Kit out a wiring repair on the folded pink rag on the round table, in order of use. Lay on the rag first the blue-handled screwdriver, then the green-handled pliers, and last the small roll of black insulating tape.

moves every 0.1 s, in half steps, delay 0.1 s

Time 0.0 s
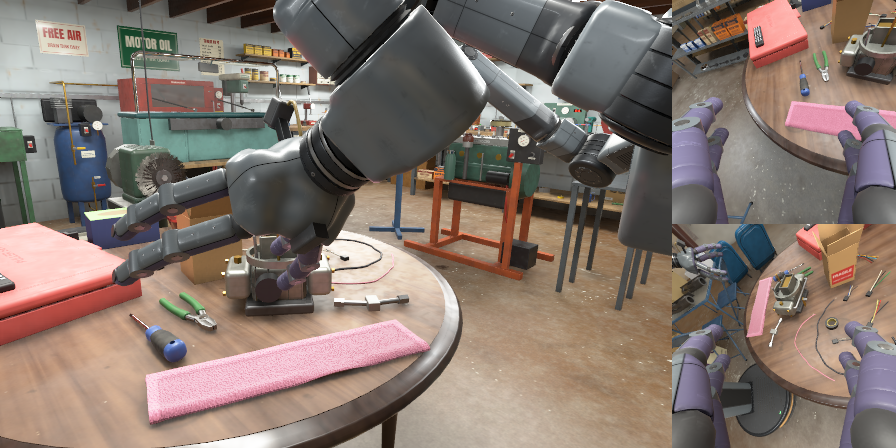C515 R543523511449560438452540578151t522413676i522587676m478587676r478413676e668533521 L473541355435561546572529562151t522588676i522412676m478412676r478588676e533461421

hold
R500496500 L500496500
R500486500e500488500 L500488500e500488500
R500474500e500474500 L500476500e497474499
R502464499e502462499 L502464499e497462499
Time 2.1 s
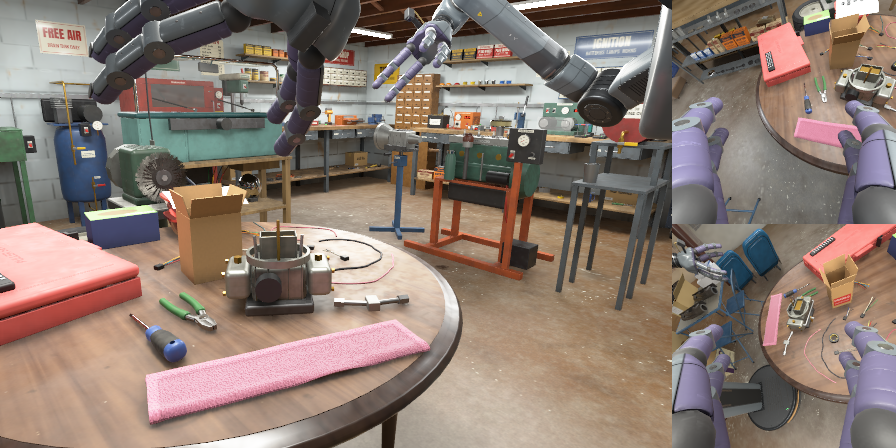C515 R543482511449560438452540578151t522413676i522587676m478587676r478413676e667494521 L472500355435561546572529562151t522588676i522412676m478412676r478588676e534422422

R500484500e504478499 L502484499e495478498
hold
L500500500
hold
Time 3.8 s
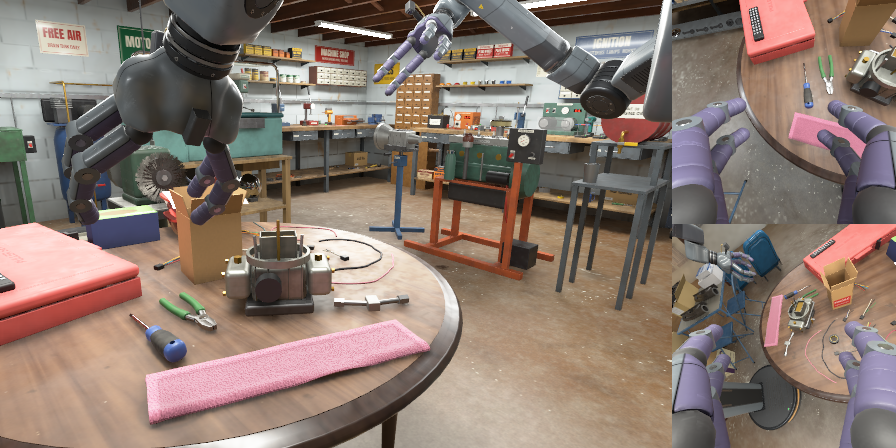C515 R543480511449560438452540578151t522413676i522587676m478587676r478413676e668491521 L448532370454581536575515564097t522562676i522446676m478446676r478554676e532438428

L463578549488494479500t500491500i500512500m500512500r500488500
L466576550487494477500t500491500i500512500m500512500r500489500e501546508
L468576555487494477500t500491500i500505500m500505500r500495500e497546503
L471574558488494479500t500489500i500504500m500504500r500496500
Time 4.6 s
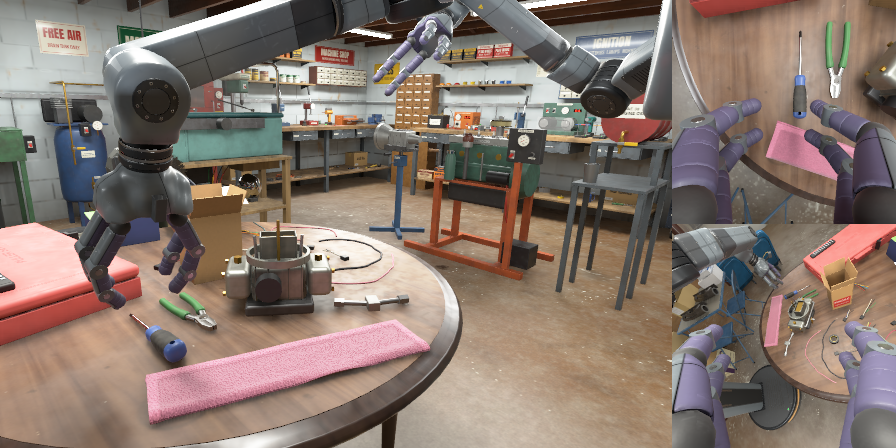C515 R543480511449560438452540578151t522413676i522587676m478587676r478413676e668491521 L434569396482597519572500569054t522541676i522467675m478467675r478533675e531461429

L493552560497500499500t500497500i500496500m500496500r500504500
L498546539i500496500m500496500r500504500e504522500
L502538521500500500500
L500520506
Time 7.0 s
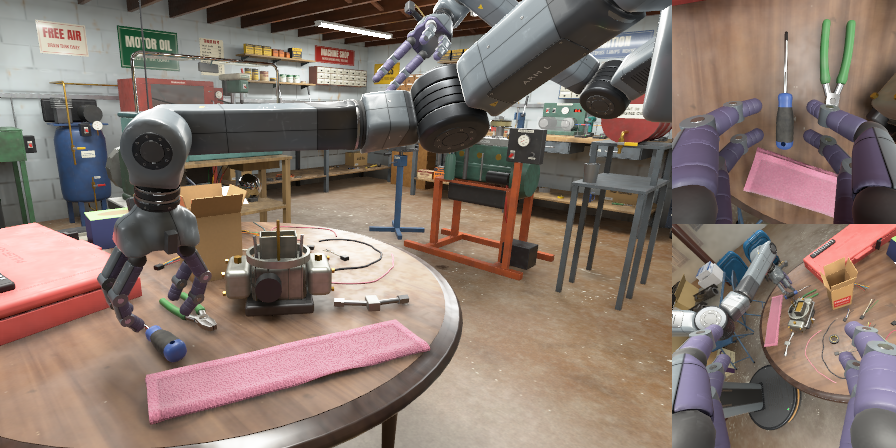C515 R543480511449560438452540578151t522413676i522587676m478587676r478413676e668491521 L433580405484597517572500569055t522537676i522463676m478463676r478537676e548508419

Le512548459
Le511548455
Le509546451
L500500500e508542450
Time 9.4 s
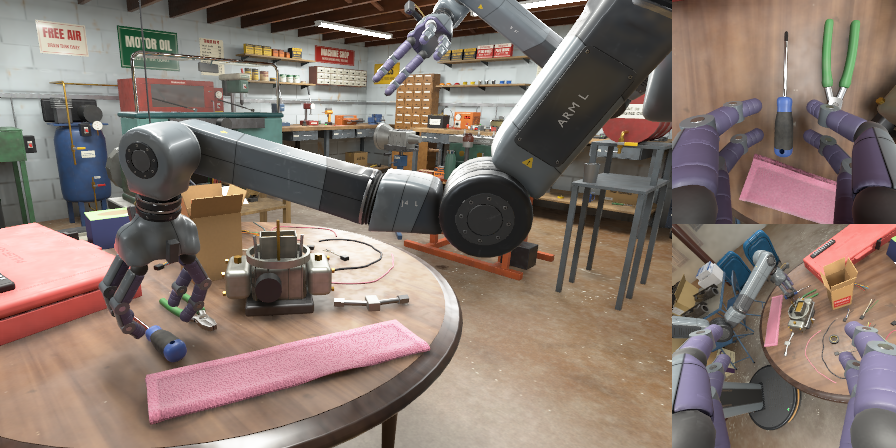C515 R543480511449560438452540578151t522413676i522587676m478587676r478413676e668491521 L433584407483597517571500570056t522537676i522463676m478463676r478537676e550532382

L500510500
L498510501
L500510500
L500510500
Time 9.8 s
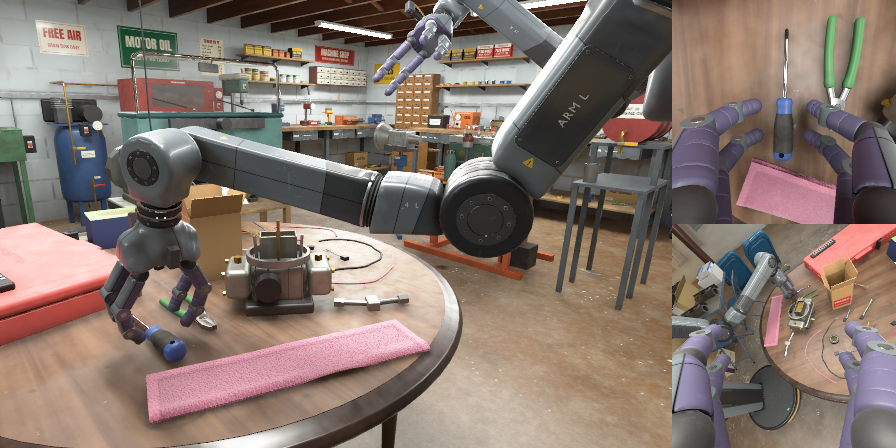C515 R543480511449560438452540578151t522413676i522587676m478587676r478413676e668491521 L433587407483597517571500570056t522537676i522463676m478463676r478537676e550532382

L500512500
L500512500
L500510500
L500510500
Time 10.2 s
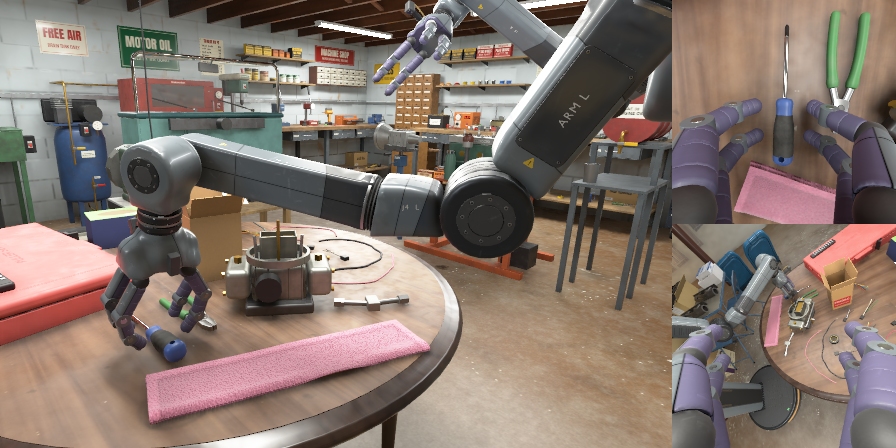C515 R543480511449560438452540578151t522413676i522587676m478587676r478413676e668491521 L433589407483597517571500570056t522537676i522463676m478463676r478537676e550532382

L500510500
L500512500
L500512500
L502510499
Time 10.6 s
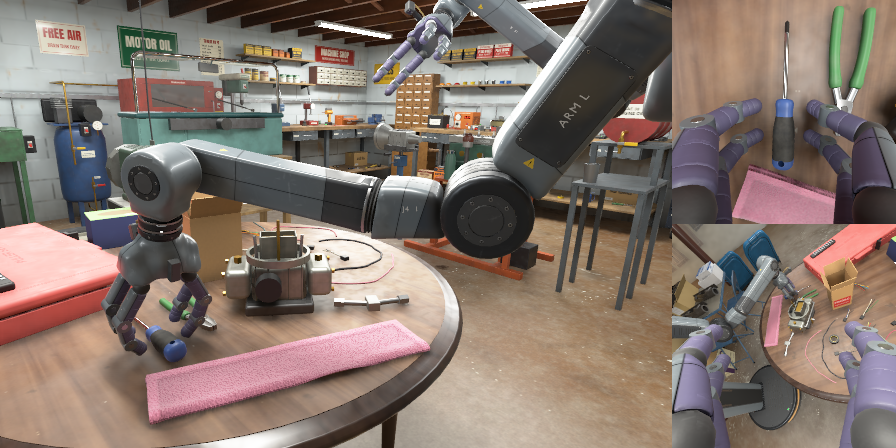C515 R543480511449560438452540578151t522413676i522587676m478587676r478413676e668491521 L433592407483597517571500570056t522537676i522463676m478463676r478537676e550532382

L502510499
L500512500
L500500500
Lr500500501
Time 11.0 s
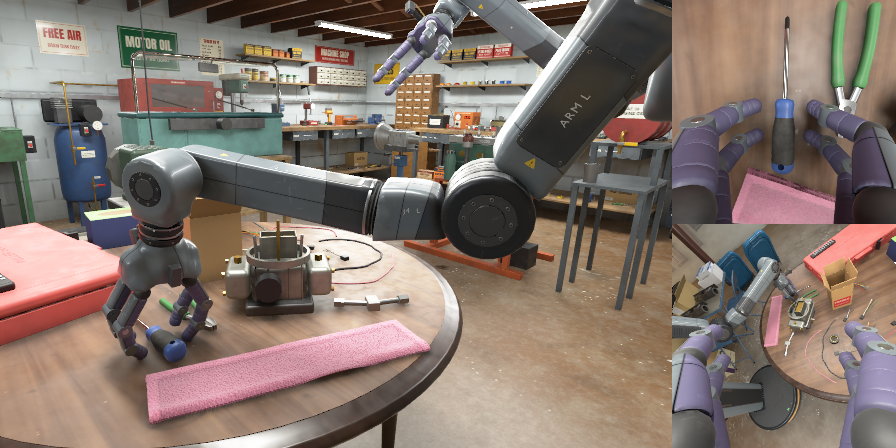C515 R543480511449559438452540578151t522413676i522587676m478587676r478413676e668491521 L433593407483597517571500570056t522537676i522463676m478463675r478537675e550532381

hold
hold
hold
hold
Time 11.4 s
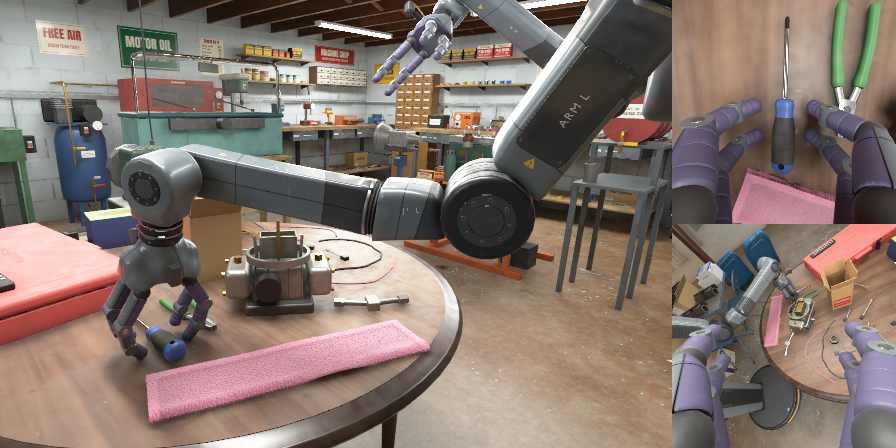C515 R543480511449560438452540578151t522413676i522587676m478587676r478413676e668491521 L433593407483597517571500570056t522537676i522463676m478462676r478538676e550532382

Lt500497500i500503500m500503500r500497500
Lt500489500i500511500m500511500r500488500
Lt500488500i500511500m500511500
Lt500488500i500511500m500511500r500488500
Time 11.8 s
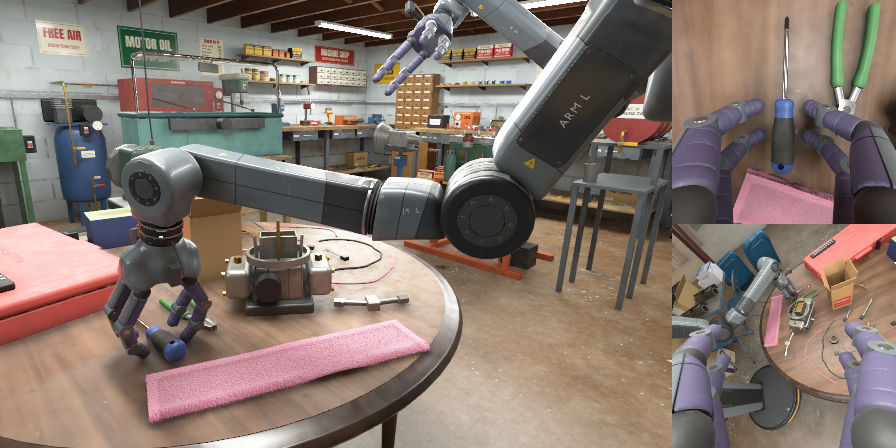C515 R543480511449560438452540578151t522413676i522587676m478587676r478413676e668491521 L433593407483597517571500570038t522528676i522471676m478471676r478530676e550532382

Lt500488500i500511500m500511500r500488500
Lt500488500i500511500m500511500r500488500
Lt500495500i500511500m500499500r500500499
Lt500498498i500503498m500507497r500493497
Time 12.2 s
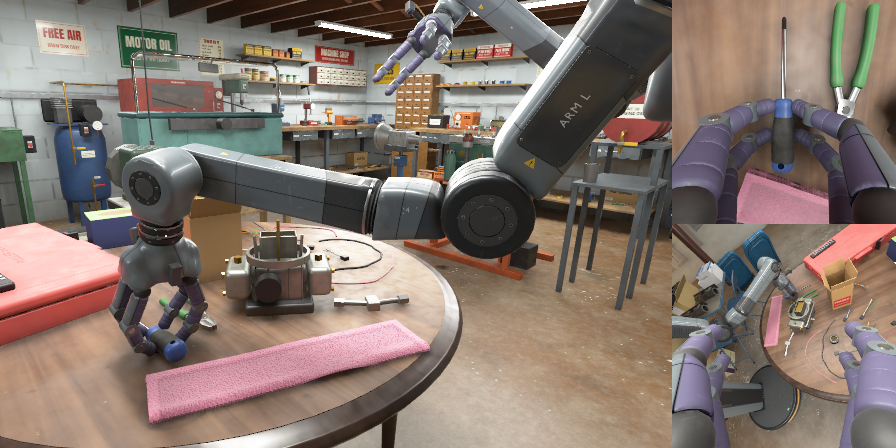C515 R543480511449560438452540578151t522413676i522587676m478587676r478413676e668491521 L433592407483597517571500570017t522517677i522481677m478475677r478524677e550532382

Lt500491495i500514493m500520492r500481492
Lt500482491i500523488m500530487r500470487
L500498500t500481491i500525488m500532486r500468486
L500482500i500524489r500468486
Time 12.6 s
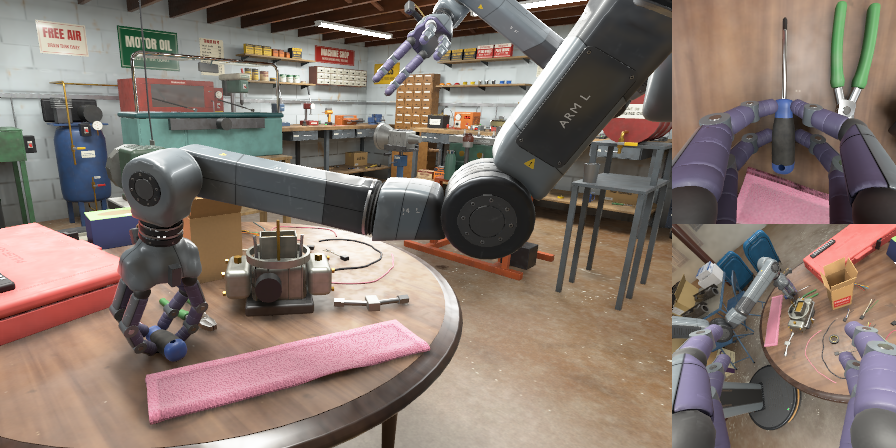C515 R543480511449560438452540578151t522413676i522587676m478587676r478413676e668491521 L433593407483597517571500570012t522515674i522483674m478478675r478523676e550532382

L499464498t500484493
L500444500
L500438500r500468486
L500456500
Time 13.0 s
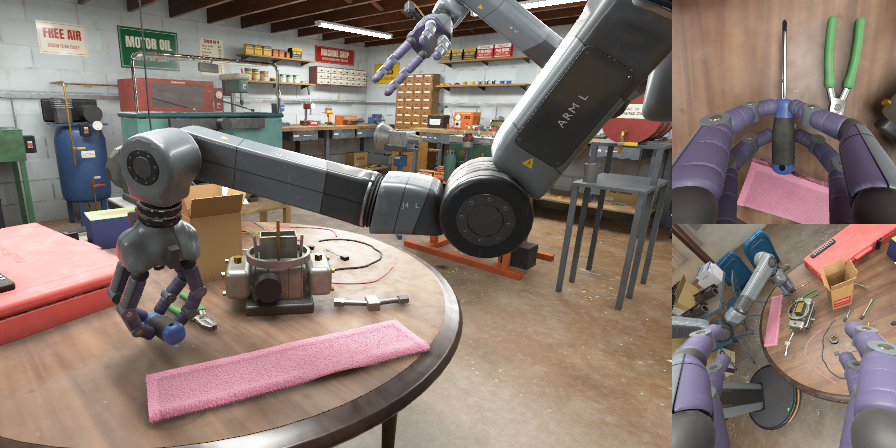C515 R543480511449560438452540578151t522413676i522587676m478587676r478413676e668491521 L433582407482597517571500570011t522514674i522483674m478478675r478523676e550532383

L500484500
hold
hold
L500490483498506501500
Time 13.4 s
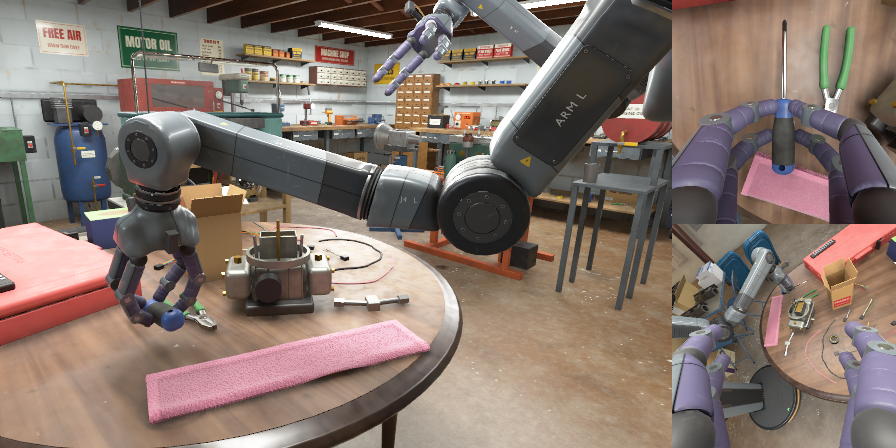C515 R543480511449560438452540578151t522413676i522587676m478587676r478413676e668491521 L433580407483597517571500570011t522514674i522483674m478478675r478523676e550532383

L500482468497516503500
L502484465495524504500
L503492469493530503500
L503496473493532503500
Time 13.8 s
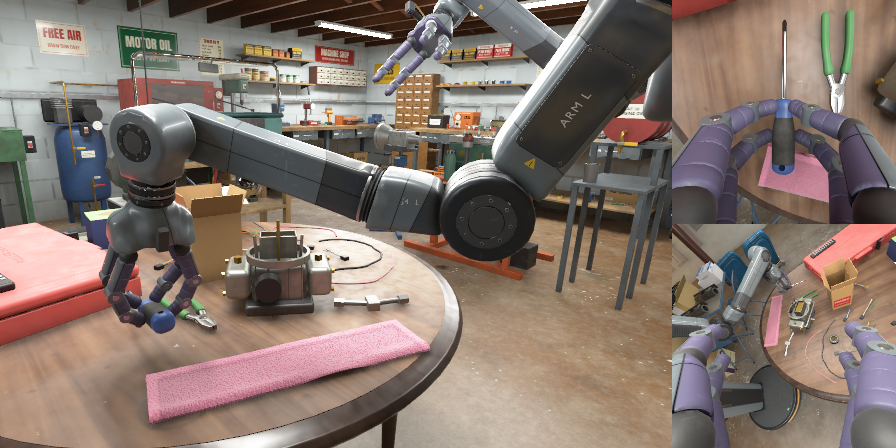C515 R543480511449560438452540578151t522413676i522587676m478587676r478413676e668491521 L433577400483597516582505557011t522514674i522483674m478478675r478523676e549533378

L505498474493534503500
L508496477493534503500
L507496478493534503500t500486494r500467485
L507496480492536501500
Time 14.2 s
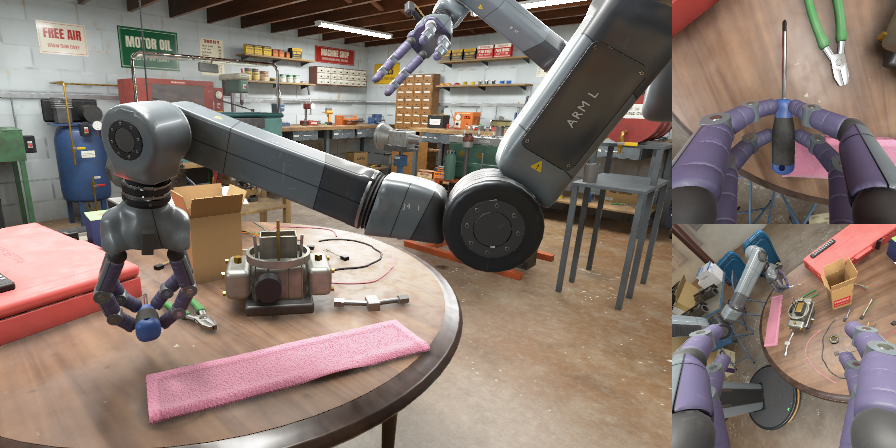C515 R543480511449560438452540578151t522413676i522587676m478587676r478413676e668491521 L435577394485598514595510530011t522514674i522483674m478478675r478523676e549534371

L509498479494536500500
L509498479494534500500
L511500479493534498500
L512500480495536498500
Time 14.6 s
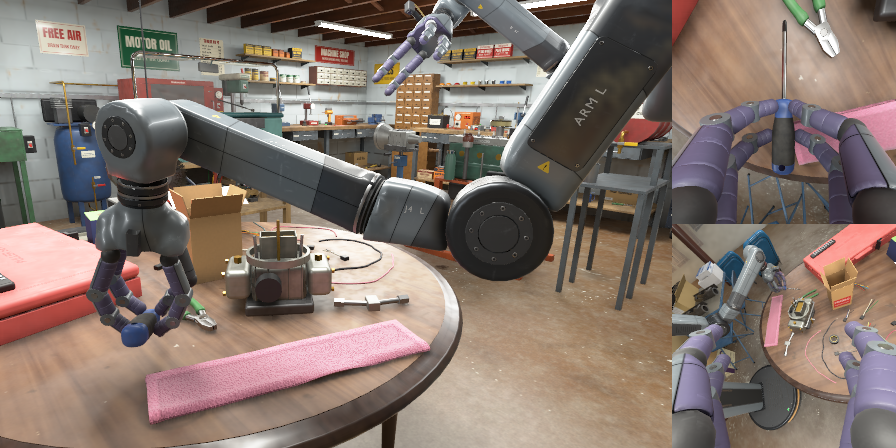C515 R543480511449560438452540578151t522413676i522587676m478587676r478413676e668491521 L437577390489599513599510506011t522514674i522483674m478478675r478523676e548534365

L512498480495536498500
L514500482495534498500
L514500482497534497500
L515500483497534497500
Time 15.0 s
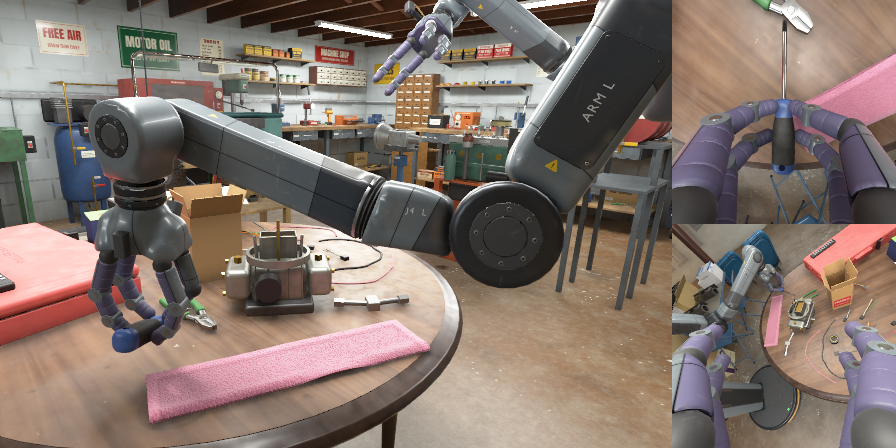C515 R543480511449560438452540578151t522413676i522587676m478587676r478413676e668491521 L440577386494599511597508476011t522514674i522483674m478478675r478523676e547534358

L515500483497536497500
L516502485498536494500
L516504485498534494500
L516502487499534496500
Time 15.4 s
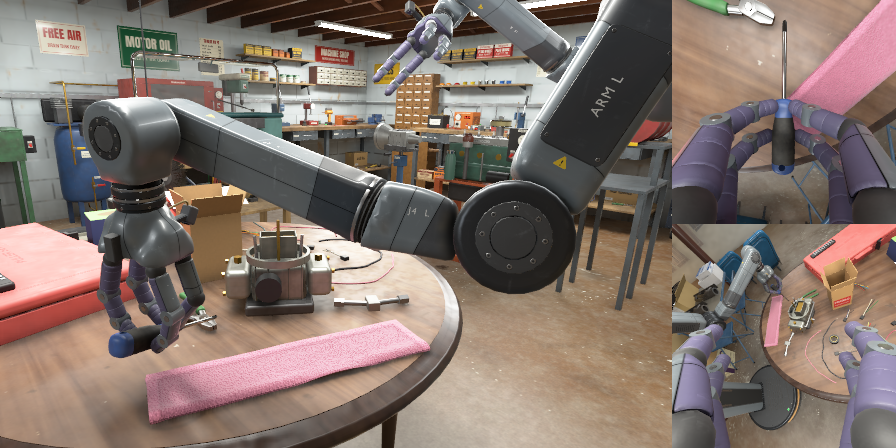C515 R543480511449560438452540578151t522413676i522587676m478587676r478413676e668491521 L443578383500600510588505453011t522514674i522483674m478478675r478523676e547533352

L519502488499536496500
L519504488500536494500
L517504489501534491500
L517504489501534491500
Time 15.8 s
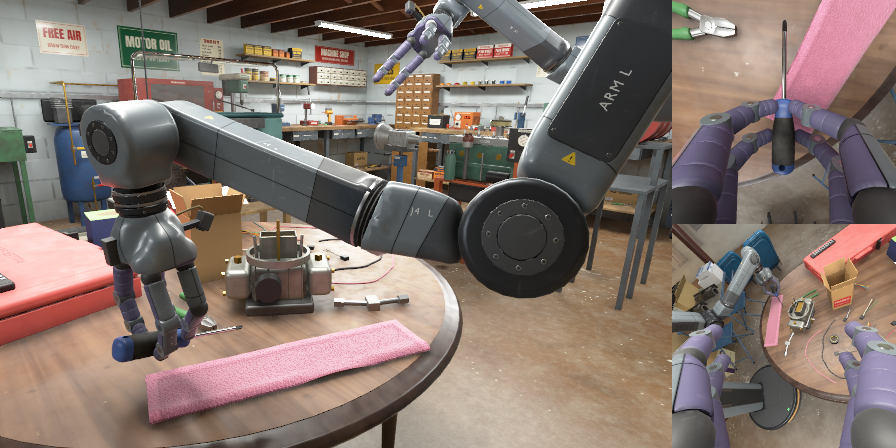C515 R543480511449560438452540578151t522413676i522587676m478587676r478413676e668491521 L448579380507599509570501429011t522514674i522483674m478478675r478523676e546532347

L518506491502534493500
L518506491503534492500
L519506493503534492500
L521508494503534490500
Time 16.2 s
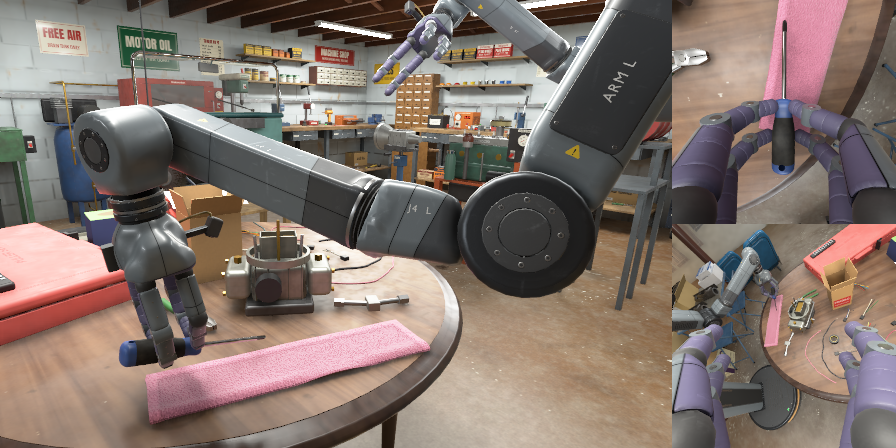C515 R543480511449560438452540578151t522413676i522587676m478587676r478413676e668491521 L453580378515599508549499413011t522514674i522483674m478478675r478523676e545531343

L523510493505534490500
L526514494505530492500
L528518496505524492500t500487495
L527526498504516494500
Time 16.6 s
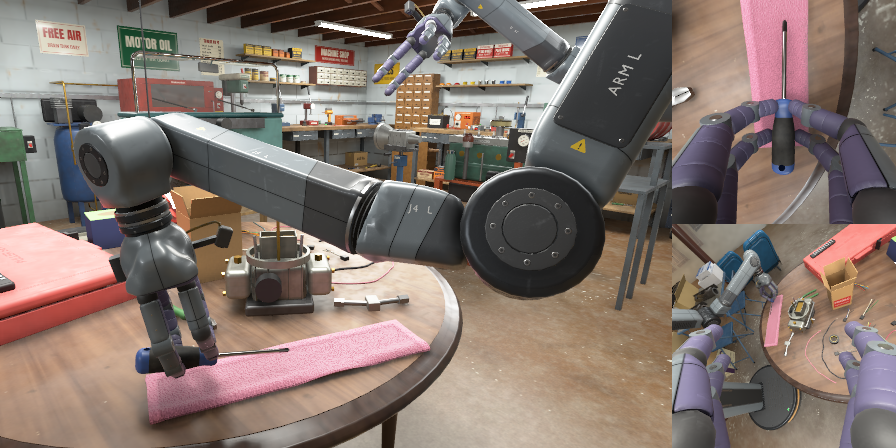C515 R543480511449560438452540578151t522413676i522587676m478587676r478413676e668491521 L458583377523597507531500405011t522514674i522484674m478478675r478523676e545530339

L525534499501508497500
L515534501
L504528500t500490496i500518492m500524490r500474489
L502516499t500497499i500506498m500509498r500491498
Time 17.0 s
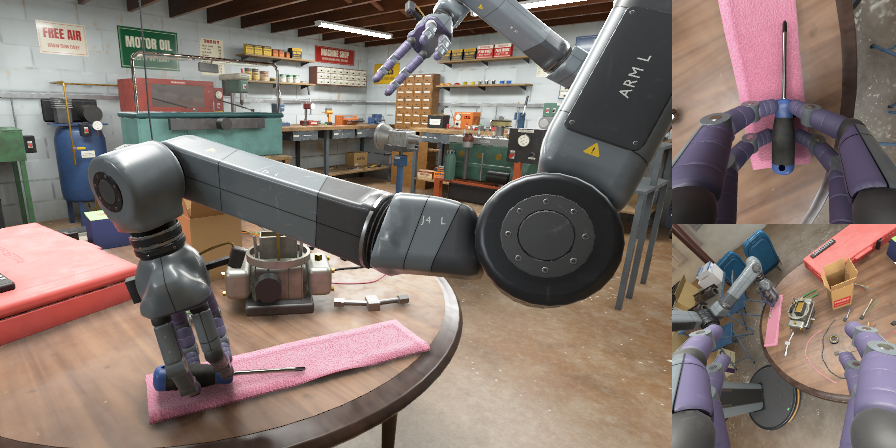C515 R543480511449560438452540578151t522413676i522587676m478587676r478413676e668491521 L461591377524597507528500404012t522514674i522483674m478478675r478523676e548531338

Lt500501500i500499500m500499500r500501500
Lt500502500i500498500m500498500r500502500
Lt500503500i500497500m500497500r500503499
Lt500504500i500496500m500497500r500504500
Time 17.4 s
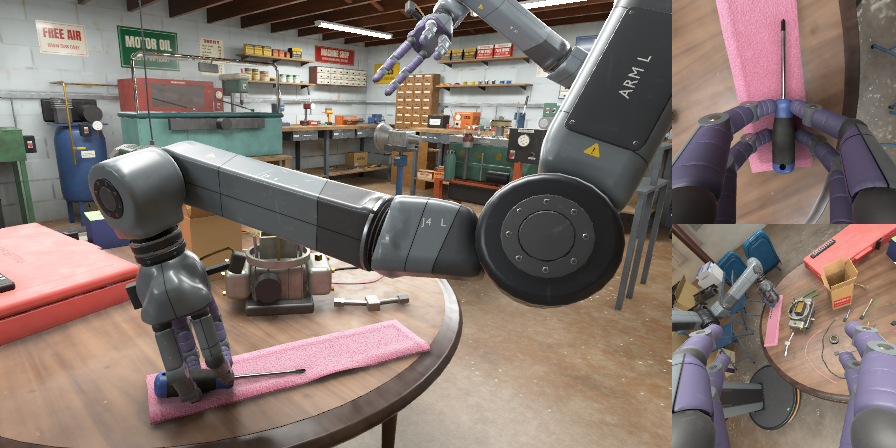C515 R543480511449560438452540578151t522413676i522587676m478587676r478413676e668491521 L461591377524597507528500404016t522517674i522481674m478475676r478526676e548531338

Lt500515501i500486501m500488500r500511500
Li500484501m500491500r500507500
Lt500510501i500490501m500496500r500504500
hold
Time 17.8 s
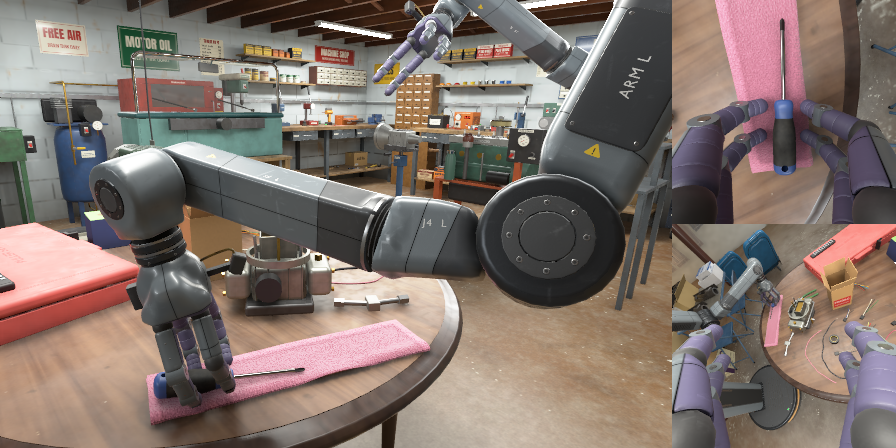C515 R543480511449560438452540578151t522413676i522587676m478587676r478413676e668491521 L462591377524597507528500404045t522531676i522467675m478466676r478533676e548531338

hold
Lt500501500
Li500501500
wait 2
L498474501
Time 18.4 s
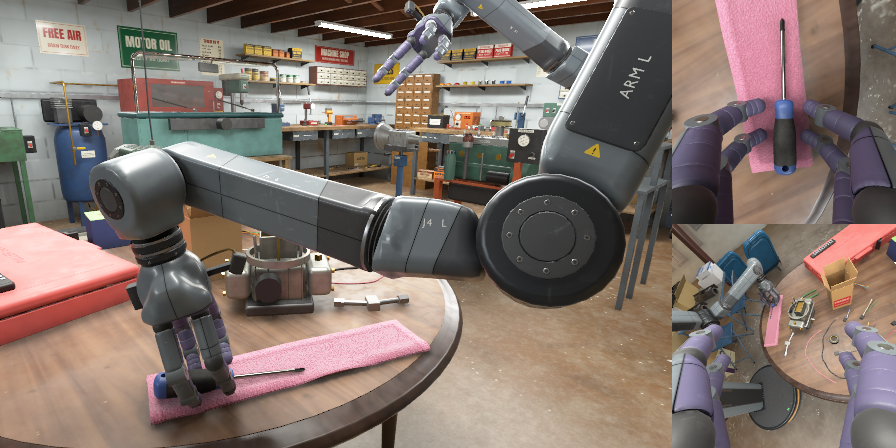C515 R543480511449560438452540578151t522413676i522587676m478587676r478413676e668491521 L462591377524597507528500404047t522533676i522467676m478467676r478533676e548531338

L495448504501502502500e486488482
L475438518501506508500e468470461
L456444530503512514500t500505500i500495500m500495500r500504500e452456454
L454460537505518519500t500510500i500490500m500490500r500509500e464464469
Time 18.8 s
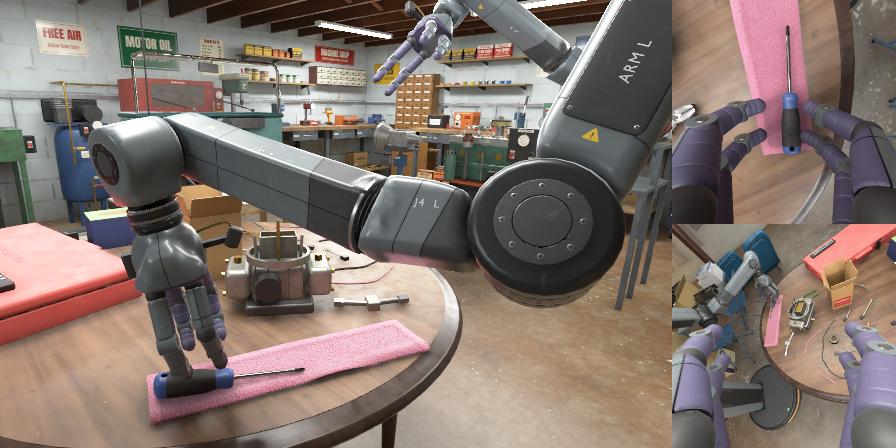C515 R543480511449560438452540578151t522413676i522587676m478587676r478413676e668491521 L456579381518598506523502403049t522534676i522466676m478467676r478534676e542525332

L459476539506522526500r500509500
L464486540506526526500
L466486541504526526500
L468490545501528525500
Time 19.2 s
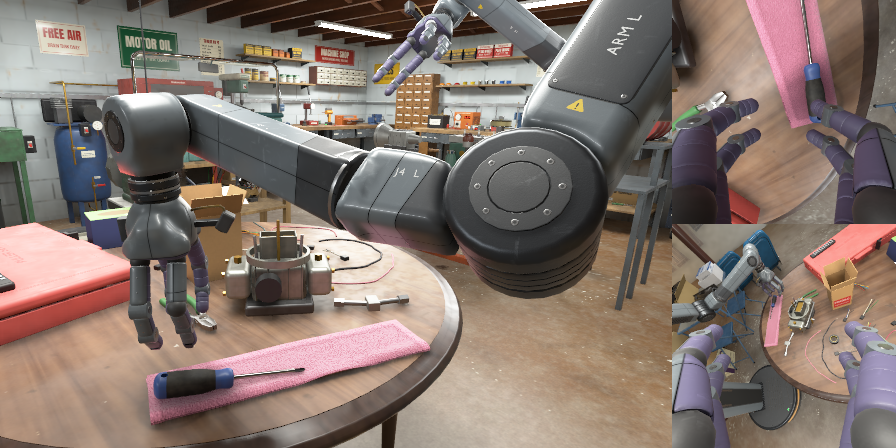C515 R543480511449560438452540578151t522413676i522587676m478587676r478413676e668491521 L446575391499600507501507400066t522543676i522458676m478458676r478542676e539522330

L469494546500530522500
L466496550498532518500
L466496556497532514500
L469498559496534512500
